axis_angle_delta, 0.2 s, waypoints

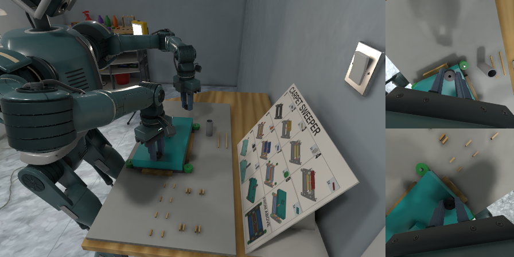R 372 -127 79, 0 1 -100, -50 -87 -1, 24. L 429 152 108, 1 0 -100, 77 -64 1, 25. Base. Camera 553 -662 543, -10 83 -55, 99 12 0

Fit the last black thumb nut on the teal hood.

right position: 0.0 0.0 0.0; rotation: -0.94 -0.24 0.24 0.2; gripper: 0.0
left position: -3.7 -1.7 0.2; rotation: -0.05 0.08 1.00 6.3; gripper: 0.0
